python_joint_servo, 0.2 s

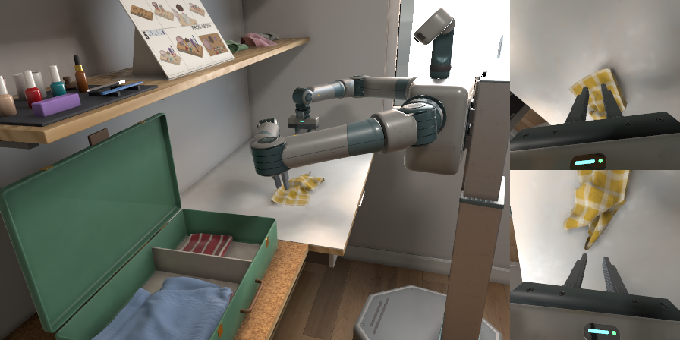R joints 85 32 -86 101 -94 92 -31, 608 -141 117, 0 0 -100, 99 15 0, 37. L joints 81 41 -88 106 92 -79 -33, 569 149 79, -7 -22 -97, 99 -13 -4, 30. Torso joints 685. Base. Camera -114 1412 738, 50 -78 -38, -85 -52 -7
right.servo_j([1.487, 0.566, -1.506, 1.760, -1.639, 1.604, -0.534])
right.gripper.move(0.037)
left.servo_j([1.418, 0.715, -1.535, 1.850, 1.598, -1.373, -0.582])
left.gripper.move(0.030)
torso.move(0.685)
base.move(0.000, 0.000, 0.000)

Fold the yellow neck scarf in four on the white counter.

left.servo_j([1.431, 0.692, -1.553, 1.892, 1.574, -1.409, -0.650])
